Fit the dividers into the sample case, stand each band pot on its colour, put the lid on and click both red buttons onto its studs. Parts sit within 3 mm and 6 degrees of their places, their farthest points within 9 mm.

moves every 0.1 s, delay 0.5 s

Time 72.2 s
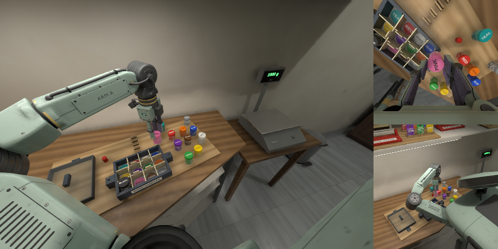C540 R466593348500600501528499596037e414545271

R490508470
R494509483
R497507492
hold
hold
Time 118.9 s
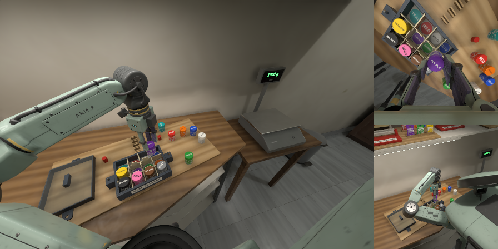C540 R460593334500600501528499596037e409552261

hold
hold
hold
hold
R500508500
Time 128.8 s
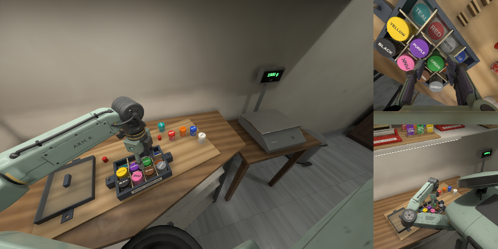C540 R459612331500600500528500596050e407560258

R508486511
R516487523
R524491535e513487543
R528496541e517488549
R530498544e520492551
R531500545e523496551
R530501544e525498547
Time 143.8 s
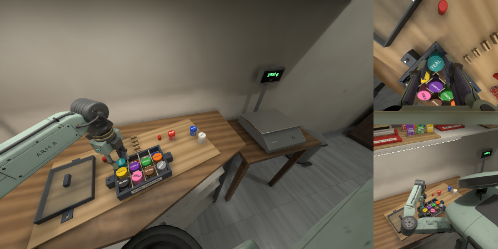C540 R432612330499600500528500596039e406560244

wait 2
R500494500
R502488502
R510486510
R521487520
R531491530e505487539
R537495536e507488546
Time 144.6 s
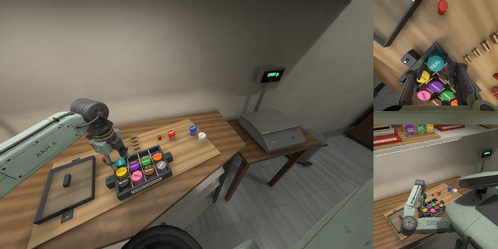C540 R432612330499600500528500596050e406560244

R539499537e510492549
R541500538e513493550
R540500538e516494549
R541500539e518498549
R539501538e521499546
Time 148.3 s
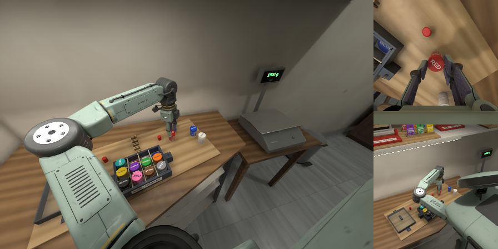C540 R482614377500600500529500596037e428556304

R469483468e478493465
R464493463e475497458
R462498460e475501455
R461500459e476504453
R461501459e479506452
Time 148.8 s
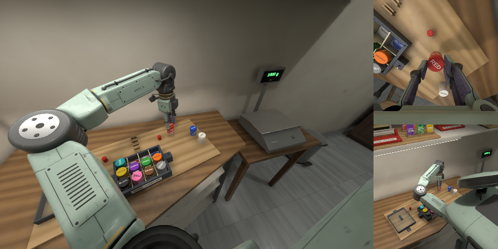C540 R479596374500600501529499596037e427547298

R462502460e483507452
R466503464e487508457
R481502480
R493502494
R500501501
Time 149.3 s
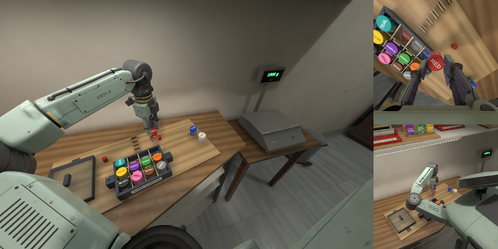C540 R459593354500600501529499596033e413548273

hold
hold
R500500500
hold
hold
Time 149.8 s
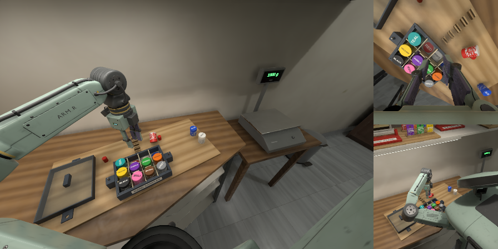C540 R448594342500600501529499596033e410551261

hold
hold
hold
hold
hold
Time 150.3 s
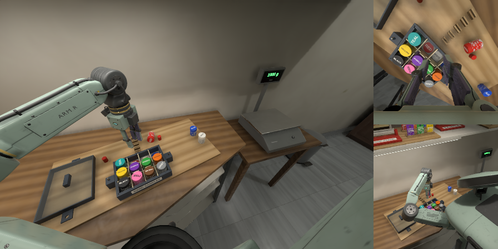C540 R448594342500600500529500596033e410551261

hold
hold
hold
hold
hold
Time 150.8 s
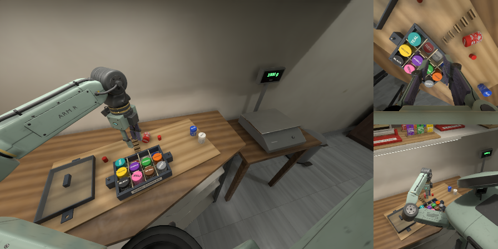C540 R448594342500600500529500596033e410551262

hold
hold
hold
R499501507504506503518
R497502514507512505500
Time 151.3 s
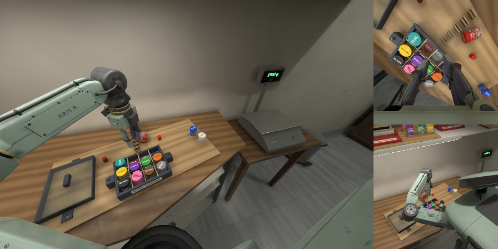C540 R448594342500600500529500596033e410551262

R497502516508514506500
R497502517508514507500
R497503517509515507500e499503500
R497503516509515507500
R496503516508514507500
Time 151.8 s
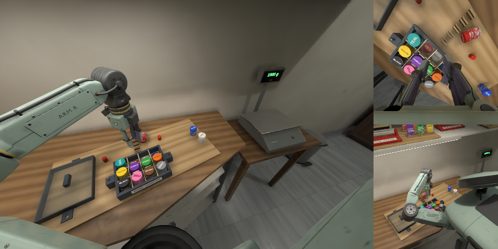C540 R447594344498600504535497594038e410552262

R497503516508514507500
R497503516508514506500
R497503516509514506500
R497504516509514507500
R497505516508514507500e497509495
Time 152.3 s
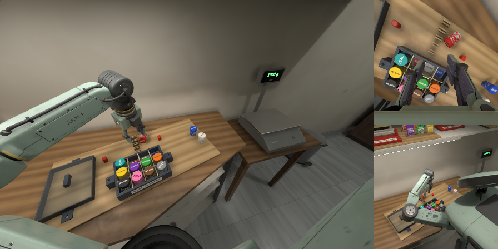C540 R446596353489597521560490579051e409554263

R498506516508514506500e497509494
R498506515509515506500
R498506514509514506500
R498508514508514507500
R498510513508514507500
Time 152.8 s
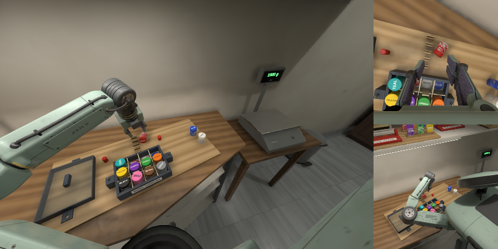C540 R444598362485591539580488559051e407560262

R498511511508514506500
R498512509509514506500
R499513508509514506500
R499513505507511505500
R500511503504508504500
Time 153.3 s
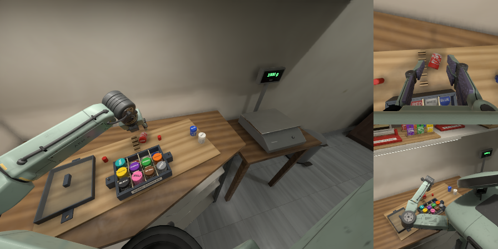C540 R443602370487581557594492533051e405568258

R500507501
hold
hold
hold
hold
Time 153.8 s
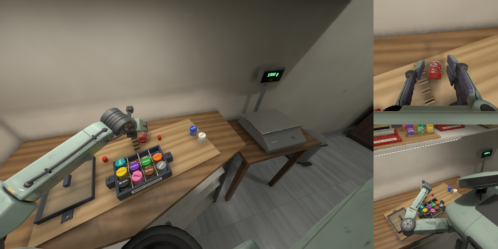C540 R442608374494572570600499509051e404578252

R500506500
R499513500501500500500
R499516500
R500515500
R501516500
R500516500
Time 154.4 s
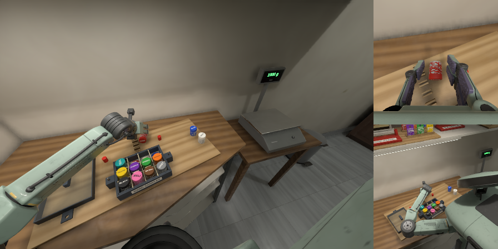C540 R442611374495571570600500507051e404579252

R500513500
R500509499
R500504500
R500501500
hold
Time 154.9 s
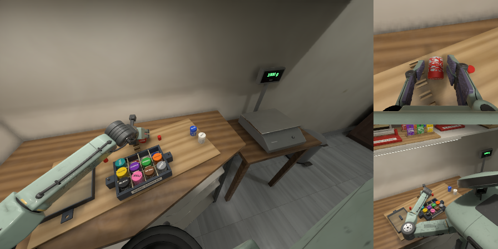C540 R442619375495570571600500507051e404585251

R500500500500501500480
R500500500
hold
hold
hold
hold
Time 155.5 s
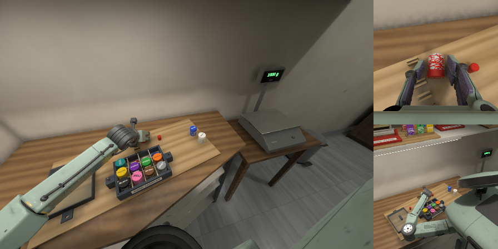C540 R442622374495570571600500507051e404586251

hold
R500500500500500500490
hold
hold
hold
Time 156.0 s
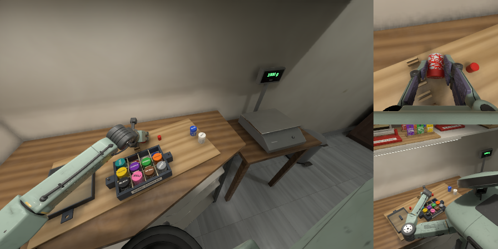C540 R442622374496570571600500506037e404586251

hold
R500491500
R500482500499499499500e499485502
R500482500497497497500e499482505
R500488501496495495500
R500492501494492492500
R501495500491490489500
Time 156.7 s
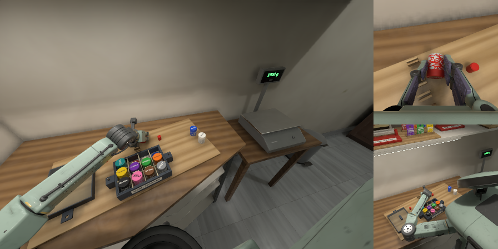C540 R442621374496570571600500506037e404586251

R501495501490490489500
R501495501490490489500
R501495501490489488500
R501495502491489488500
R501496503491489489500
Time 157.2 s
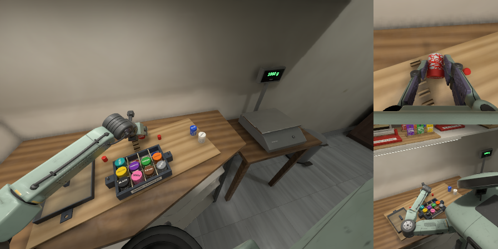C540 R442613375496576565598491516037e404578256

R501496503490489489500
R501496503490489489500
R501497504491489489500e504494516
R501498504491489488500e504495515
R501499504491489488500
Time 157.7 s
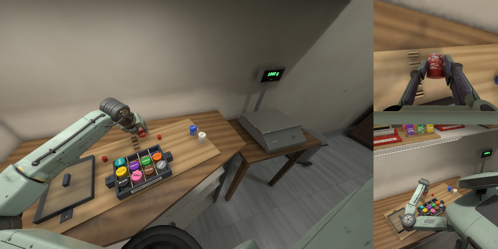C540 R443610375503587550589475538037e406574265

R502500505491489489500
R502499505490489489500
R502500505490490489500
R502501505491489488500
R502502505491489488500
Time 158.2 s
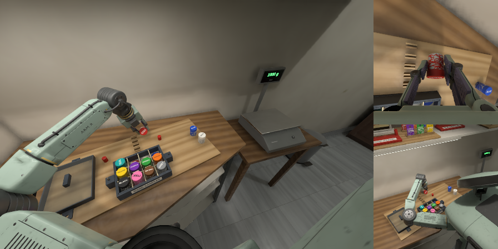C540 R443610377514593534572467561037e408573273

R502502504491489488500e504502511
R502503504490489489500
R501504504490490489500
R501505503491490489500
R502505502491489488500
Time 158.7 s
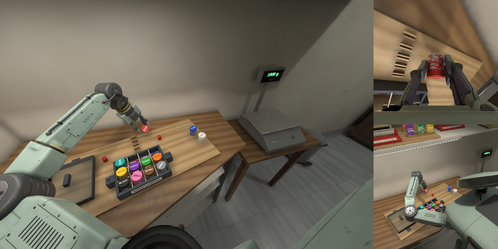C540 R444610380529593522550466580037e410575281

R501504502491489488500
R501504502490489488500
R501505502490489489500
R501505501491489489500e501507502
R501505501491489489500e501508502
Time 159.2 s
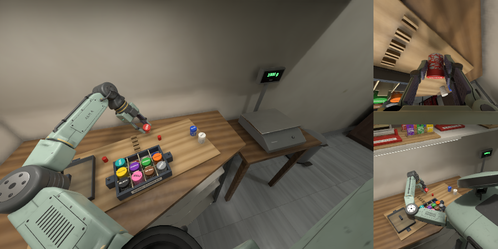C540 R445612382545588512526474593037e413578286

R501505501491490489500e501508501
R501508501493492491500
R500511500495494494500
R500511500
R500512500499499499500
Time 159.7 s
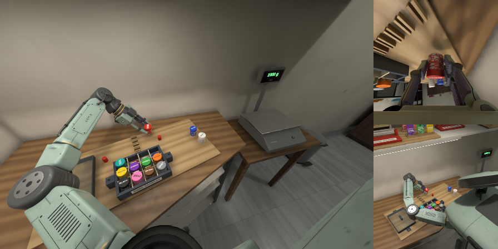C540 R446615383563577508499490600037e414583289

R500510500
R500508500
hold
hold
R500502501500500500517
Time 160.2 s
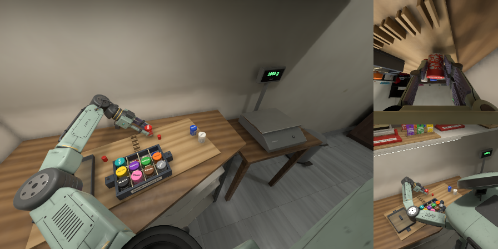C540 R446618383570571508489499599037e414587289

hold
hold
hold
hold
hold
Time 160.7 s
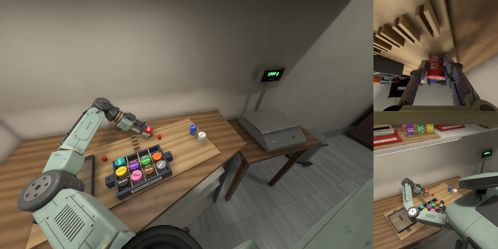C540 R446621383570571508489499599037e414588289

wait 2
R500489499500500500496
R500479499
R500477500
R500483500500501501500
R500488500500504507500
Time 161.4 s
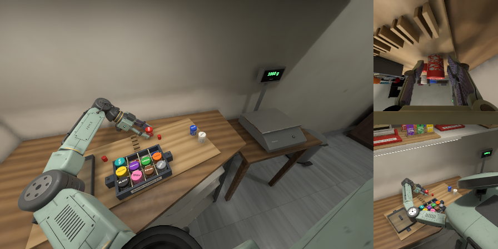C540 R446621383570571508489499599054e414588289

R500492500501506512500
R500494500501507514500e503475504
R498495499501507515500e503475503
R499494499502507516500
R500494500501508516500
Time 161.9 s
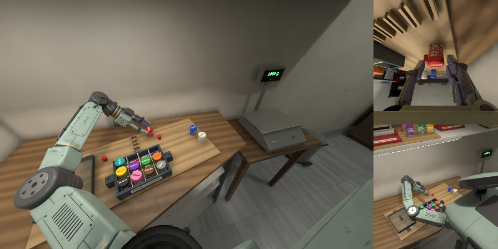C540 R446612383569572508490499600050e415583290

R501493501501508517500
R502495500501508517500
R504496500502508516500
R505497501502508516500
R505499501501508517500e508480504
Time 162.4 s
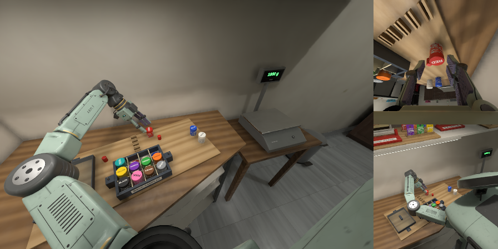C540 R446609383547588502504495600050e417571293

R505501501501507516500e508481504
R506502501501505512500
R505503501501504508500
hold
R501501500
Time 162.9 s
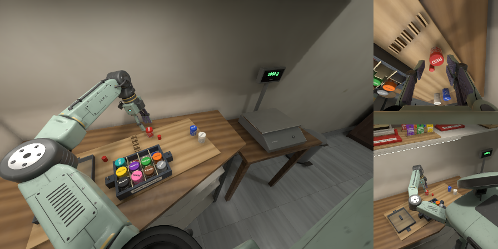C540 R447607383517599500521497598050e421561296

R500500500500500500500
R500500500
hold
hold
R501507500499500500500
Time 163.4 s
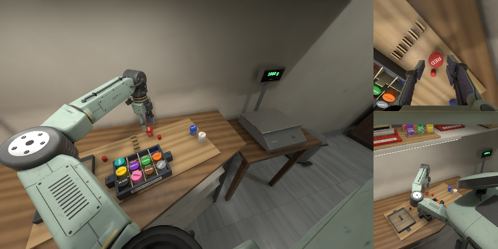C540 R450607383500600501529499596050e422557297

R501514500
R501514501
R500509500
hold
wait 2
R500500500500500500485
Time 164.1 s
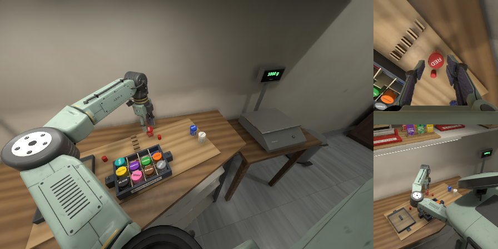C540 R450611383500600500529500596050e422559298

hold
hold
hold
hold
R500500500500500500496
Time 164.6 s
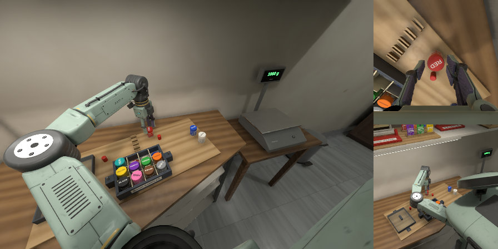C540 R450613383500600500529500596049e422560298

hold
hold
R500491500
R500480500e504488501
R500468500e506482501
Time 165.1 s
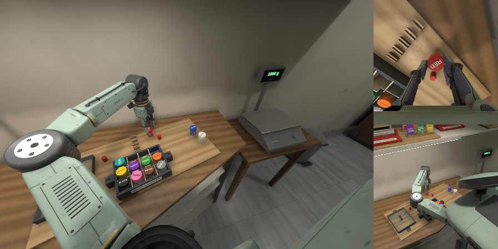C540 R450613383500600500529500596037e422560298

R500462498e506481500
R498465489e501482492
R496473477
R494483464
R494492456
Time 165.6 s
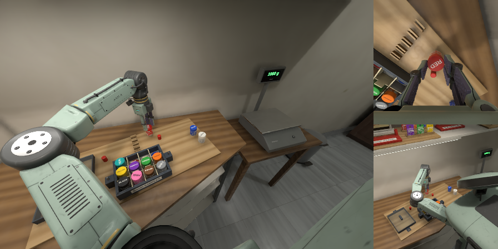C540 R450605383500600500529500596037e423556298

R493497452e481496457
R493499450e483496455
R493500451e486499457
R493502453e488502457
R493504457
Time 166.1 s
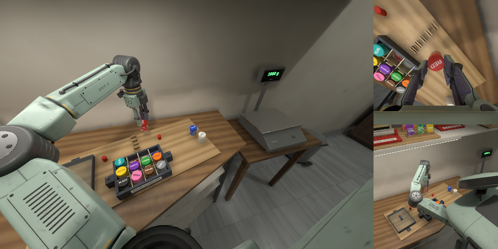C540 R448592369500600501529499596037e418550286

R494505464
R496507474
R498508485
R500506494
hold
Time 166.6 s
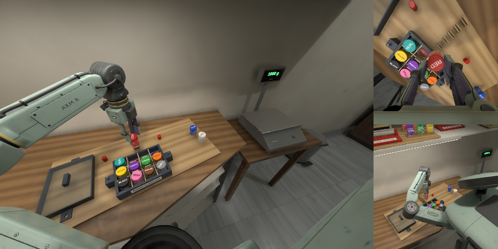C540 R444592344500600501529499596037e410549261

hold
hold
hold
R499508500e499502498
R499517500e498505498
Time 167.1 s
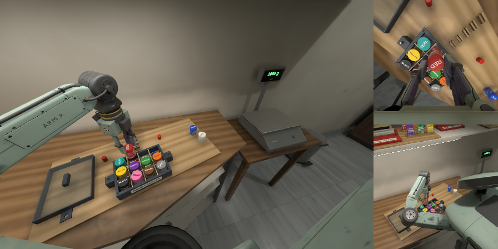C540 R443595336500600500529500596037e408552254

R499522500e497509498
R500524500e497511499
R500522500e497511499
R500519500e497510499
R500513500e498506499
R500508500
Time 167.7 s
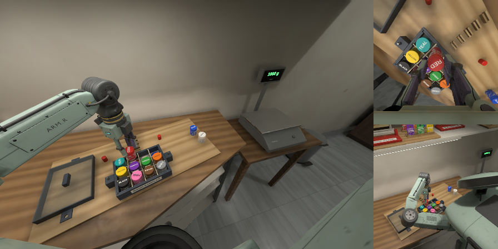C540 R442602336500600500529500596037e408555254

R500503500
R500501500
hold
hold
R500500500500500500513
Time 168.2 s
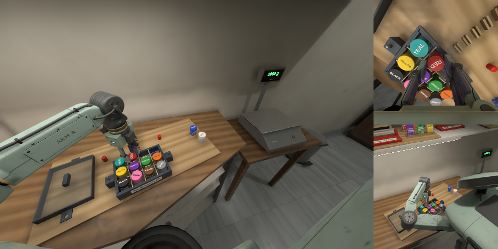C540 R442611336500600500529500596037e407559254

hold
hold
hold
hold
hold
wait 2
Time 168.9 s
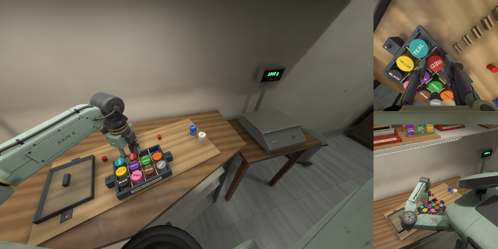C540 R442611336500600500529500596045e407559254

R500495500
R502489501
R512486506
R524486512e506487521
R537490517e508486531
R545495521e511487539
R548499522e513491543
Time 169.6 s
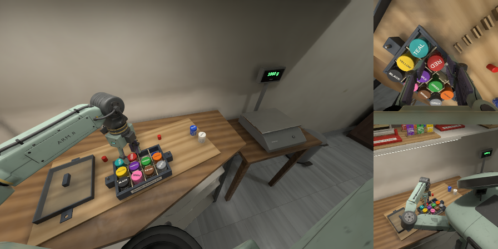C540 R443609336500600500529500596050e407558254

R548500522e515493543
R547500522e518493542
R548500522e521493542
R548500522e523494541
R547500523e526494540
